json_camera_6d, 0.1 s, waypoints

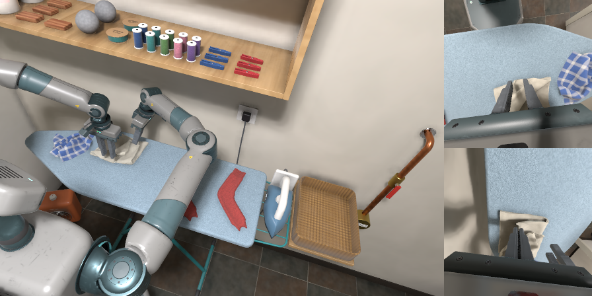R -394 -33 1225, -44 66 61, -22 58 -79, 3. L -482 25 1140, -16 67 72, -95 -30 7, 30. Base. Camera 1844, 11 -68 -72
{"right": {"position": [-0.394, -0.033, 1.225], "rotation": [0.872, 0.478, 0.107, -0.219, 0.576, -0.787], "gripper": 0.003}, "left": {"position": [-0.482, 0.025, 1.140], "rotation": [-0.265, 0.677, -0.687, -0.952, -0.299, 0.072], "gripper": 0.030}, "base": [0.000, 0.000, 0.000]}

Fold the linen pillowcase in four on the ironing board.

{"right": {"position": [-0.393, -0.033, 1.226], "rotation": [0.871, 0.479, 0.106, -0.221, 0.576, -0.787], "gripper": 0.001}, "left": {"position": [-0.482, 0.025, 1.140], "rotation": [-0.272, 0.673, -0.688, -0.949, -0.307, 0.076], "gripper": 0.030}, "base": [0.000, 0.000, 0.000]}
